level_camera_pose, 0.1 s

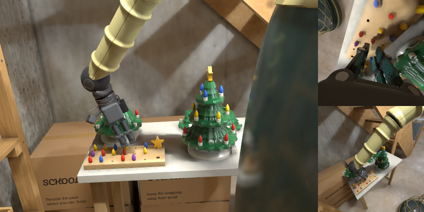R -134 427 815, 30 95 9, -27 0 96, 20. Base. Camera 504, -2 36 93, 100 6 0
R466607454530595509473500596020 B500500500

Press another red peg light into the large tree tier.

R466607454530595509473499596020
